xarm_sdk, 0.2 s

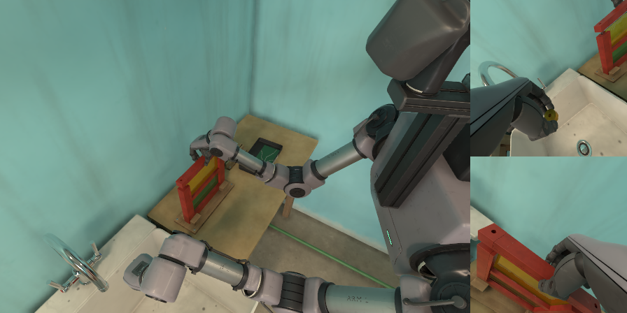R 603 -331 1063, -1 0 -100, 91 -41 -1, 24, tips 15 27 124, 22 66 125, 5 66 125, -12 43 55, -28 40 51. L 633 137 1084, 0 0 -100, -87 50 0, 19, tips 15 -32 124, 22 -67 126, 5 -66 125, -12 -43 56, -28 -40 51. Base. Camera 392 379 1828, 8 -70 -71, -99 -12 1
right.set_servo_cartesian([603.0, -330.6, 1063.0, -179.5, 0.4, 66.0])
right.set_gripper_position(212)
right.move_thumb(15.0, 27.2, 124.3)
right.move_index(22.2, 66.3, 125.2)
right.move_middle(5.0, 66.1, 125.2)
right.move_ring(-11.8, 43.4, 55.3)
right.move_little(-27.7, 40.0, 51.1)
left.set_servo_cartesian([632.8, 136.6, 1083.5, 179.9, 0.1, -119.7])
left.set_gripper_position(170)
left.move_thumb(15.3, -32.3, 124.1)
left.move_index(22.3, -67.0, 125.6)
left.move_middle(5.0, -66.1, 125.4)
left.move_ring(-11.8, -42.7, 55.7)
left.move_little(-27.8, -40.3, 51.0)
base.move(0.0, 0.0, 0.0)

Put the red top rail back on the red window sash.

right.set_servo_cartesian([603.0, -330.6, 1052.0, -179.5, 0.4, 66.0])
right.set_gripper_position(79)
right.move_thumb(18.1, 57.2, 113.3)
right.move_index(21.2, 50.4, 120.2)
right.move_middle(5.0, 50.8, 118.8)
right.move_ring(-11.6, 42.8, 55.5)
right.move_little(-27.4, 39.6, 51.2)
left.set_servo_cartesian([632.7, 136.6, 1083.7, 179.9, 0.1, -119.7])
left.set_gripper_position(35)
left.move_thumb(17.6, -54.1, 116.2)
left.move_index(22.3, -55.2, 122.2)
left.move_middle(4.0, -55.6, 121.1)
left.move_ring(-11.6, -42.5, 56.1)
left.move_little(-27.6, -40.3, 50.9)
base.move(-0.1, -0.2, 0.0)
